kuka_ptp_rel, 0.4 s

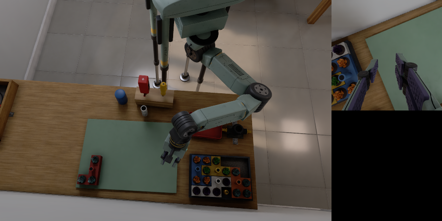R joints -24 99 68 105 91 91 -40, 696 -290 151, 30 -27 -91, -68 -73 0, 35. Torso joints 615. Base. Camera 805 -344 1085, -33 10 -94, 28 96 1

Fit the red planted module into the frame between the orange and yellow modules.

PTP_REL {A1 13.65, A2 1.29, A3 2.66, A4 -7.46, A5 1.27, A6 -1.84, A7 1.42}
GRIP(31.7)
